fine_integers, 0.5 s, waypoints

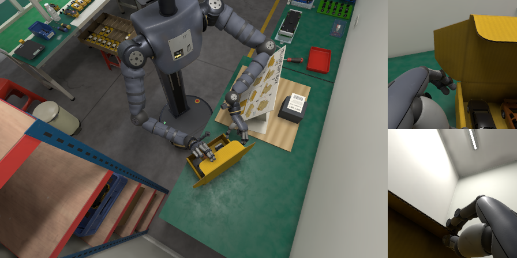R 610 -201 1012, 98 -4 19, -19 1 98, 0, tips 16 42 124, 23 54 125, 9 54 125, -10 43 56, -22 42 51. L 579 -23 897, 29 -61 -73, -95 -24 -18, 64, tips 16 -7 124, 24 -86 125, 6 -87 125, -10 -40 66, -22 -39 59. Base. Camera 759 -352 1815, -36 20 -91, 59 80 -6
61044,-20129,101213,10867,10402,12595,0,1633,4165,12434,2320,5423,12531,904,5438,12471,-977,4254,5577,-2216,4229,5086,57850,-2317,89720,20546,-17085,9503,6440,1615,-719,12442,2388,-8649,12519,613,-8670,12548,-1023,-3996,6578,-2155,-3862,5917,0,0,0

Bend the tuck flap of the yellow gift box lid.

60676,-21210,102071,13461,12715,11067,612,1661,3628,12389,2296,5943,12522,939,5937,12472,-991,4201,5632,-2187,4230,5084,57853,-1614,92436,20866,-17734,8527,6781,1294,-595,12416,2386,-8667,12518,610,-8688,12550,-1027,-4003,6562,-2086,-3876,5839,0,0,4
